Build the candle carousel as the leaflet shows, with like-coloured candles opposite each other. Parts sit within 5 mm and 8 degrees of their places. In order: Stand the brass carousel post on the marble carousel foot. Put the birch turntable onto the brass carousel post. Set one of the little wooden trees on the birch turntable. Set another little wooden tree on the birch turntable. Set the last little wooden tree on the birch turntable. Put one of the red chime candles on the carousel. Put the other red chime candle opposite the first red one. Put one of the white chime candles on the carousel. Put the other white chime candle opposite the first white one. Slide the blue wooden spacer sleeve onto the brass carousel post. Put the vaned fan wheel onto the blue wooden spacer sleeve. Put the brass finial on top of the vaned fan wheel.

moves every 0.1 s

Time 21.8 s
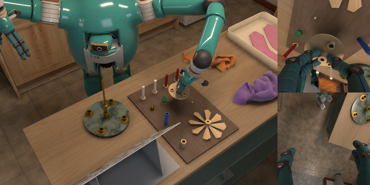C548 R372685473500600500584500445126t500425646i512574647m488574647e325662520 L540742475475594525455511412010t500514645i512486647m488487646e575673532

L458467492500500499500
L459467490
L457467490
L457469490500501500500
L457470489499501499500e477484480
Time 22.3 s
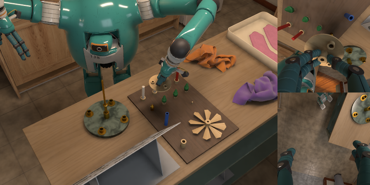C548 R372685473500600500584500445126t500425646i512574647m488574647e325663519 L517725470477594524454512412010t500514645i512486647m488487646e567667522

L455471488e473483479
L454472487e470484478
L454473486499500500500
L454476486
L453478486500500499500
